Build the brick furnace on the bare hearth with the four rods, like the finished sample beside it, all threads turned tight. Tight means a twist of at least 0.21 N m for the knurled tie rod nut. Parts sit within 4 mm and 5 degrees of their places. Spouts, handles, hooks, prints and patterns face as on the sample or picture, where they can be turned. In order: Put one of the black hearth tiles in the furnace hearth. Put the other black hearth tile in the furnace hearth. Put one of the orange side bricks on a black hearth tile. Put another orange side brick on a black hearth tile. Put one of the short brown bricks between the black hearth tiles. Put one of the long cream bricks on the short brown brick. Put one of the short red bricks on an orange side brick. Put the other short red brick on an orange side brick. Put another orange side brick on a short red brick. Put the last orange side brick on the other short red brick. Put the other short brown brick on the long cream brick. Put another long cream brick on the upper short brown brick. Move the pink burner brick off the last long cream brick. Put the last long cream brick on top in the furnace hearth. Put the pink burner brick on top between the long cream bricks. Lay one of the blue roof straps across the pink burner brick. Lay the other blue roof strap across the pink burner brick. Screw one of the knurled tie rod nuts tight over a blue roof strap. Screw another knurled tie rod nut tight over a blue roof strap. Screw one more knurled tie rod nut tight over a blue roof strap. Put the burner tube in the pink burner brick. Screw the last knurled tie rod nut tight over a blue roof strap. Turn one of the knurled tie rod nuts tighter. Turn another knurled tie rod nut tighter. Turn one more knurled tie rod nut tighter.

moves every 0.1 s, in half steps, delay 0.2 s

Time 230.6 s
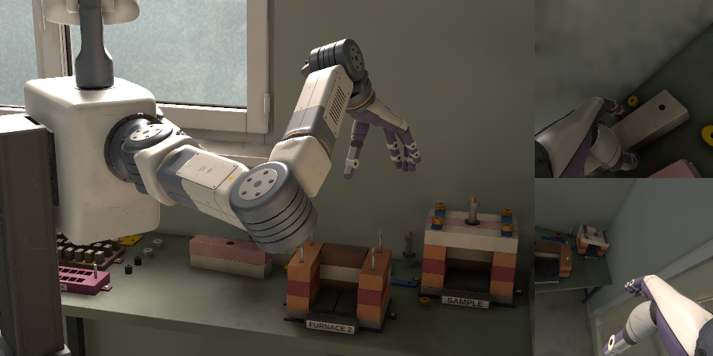C517 R550601589500600500585500552096t515488623i521606624m504606625r487607622l472604602e504591506 L496715774500600500464500407067t515494624i524413626m507412625r490460566l479461560e421617750

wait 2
Lt500494500i500504500m500505500
hold
Lt500494500i500504500m500505500
Lt500495500i500505500m500505500
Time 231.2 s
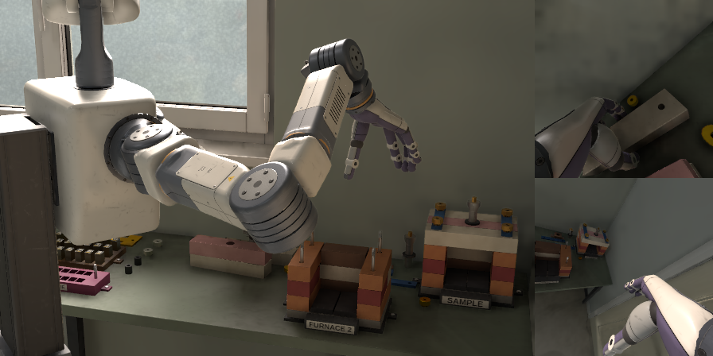C517 R550601589500600500585500552096t515488623i521606624m504606625r487607622l472604602e504591506 L496716774500600500464500407065t515493624i524413626m507413625r490460566l479461560e421617750

Lt500495500i500505500m500505500
Li500505500m500505500
Lt500501500i500501500m499500500
Lt501486498i499507499m499507498r500500499l500500499
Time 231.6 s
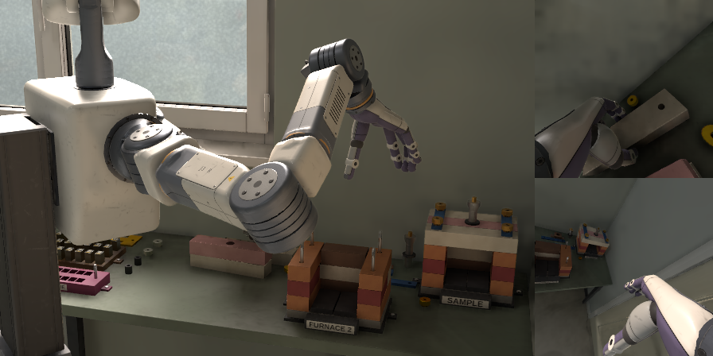C517 R550601589500600500585500552096t515488623i521606624m504606625r487607622l472604602e504591506 L496716774500600500464500407052t515487624i524420626m507420625r490460566l479461560e421617750

Lt502470494i499514498m499514497r500500497l501500497
Lt504458488i498520496m500520494
L501488498r500500497
L502468497t504459487i498522496m500521494r500500497l501500497e497474508
L510444492i499522495
